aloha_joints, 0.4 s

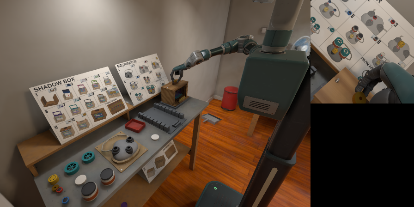R joints 102 63 -111 114 -131 46 -120, 580 -197 1042, 18 2 -98, 97 19 18, 18, tips 15 31 124, 24 64 125, 7 64 125, -10 42 56, -22 41 51. Torso joints 753. Base. Camera 24 702 1447, 56 -66 -50, -77 -63 -4
[1.780, 1.101, -1.943, 1.994, -2.278, 0.806, -2.103, 0.19, 0.015, 0.031, 0.124, 0.024, 0.064, 0.125, 0.007, 0.064, 0.125, -0.010, 0.042, 0.056, -0.022, 0.041, 0.051, 0.753, 0.000, 0.000, 0.000]

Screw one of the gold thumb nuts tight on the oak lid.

[1.824, 1.174, -1.956, 1.778, -1.939, 0.805, -2.463, 0.04, 0.016, 0.043, 0.120, 0.023, 0.056, 0.123, 0.006, 0.059, 0.123, -0.011, 0.042, 0.056, -0.021, 0.041, 0.052, 0.753, 0.000, 0.000, 0.000]
